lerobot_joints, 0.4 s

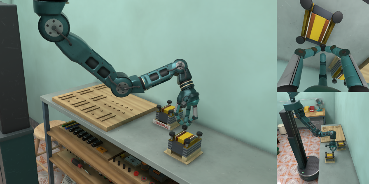R joints 25 40 72 -36 -93 -122, 536 -285 126, 0 0 -100, 2 100 0, 15, tips 0 -16 152, 14 8 152, -14 8 152. Torso joints 743. Base. Camera -315 -943 665, 61 71 -36, 77 -64 5
{"j1.pos": 25.1, "j2.pos": 40.4, "j3.pos": 71.8, "j4.pos": -36.0, "j5.pos": -92.5, "j6.pos": -122.0, "grip.pos": 10, "thumb_x.pos": 0.0, "thumb_y.pos": -15.9, "thumb_z.pos": 152.4, "index_x.pos": 13.6, "index_y.pos": 7.8, "index_z.pos": 152.5, "middle_x.pos": -13.7, "middle_y.pos": 7.9, "middle_z.pos": 152.0, "t1.pos": 743.0, "forward.pos": 0.0, "left.pos": 0.0, "turn_left.pos": 0.0}

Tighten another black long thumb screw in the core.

{"j1.pos": 27.9, "j2.pos": 35.4, "j3.pos": 80.5, "j4.pos": -20.2, "j5.pos": -81.6, "j6.pos": -150.8, "grip.pos": 10, "thumb_x.pos": 0.0, "thumb_y.pos": -15.8, "thumb_z.pos": 152.6, "index_x.pos": 13.4, "index_y.pos": 7.8, "index_z.pos": 152.8, "middle_x.pos": -13.2, "middle_y.pos": 8.2, "middle_z.pos": 151.9, "t1.pos": 743.0, "forward.pos": 0.0, "left.pos": 0.0, "turn_left.pos": 0.0}
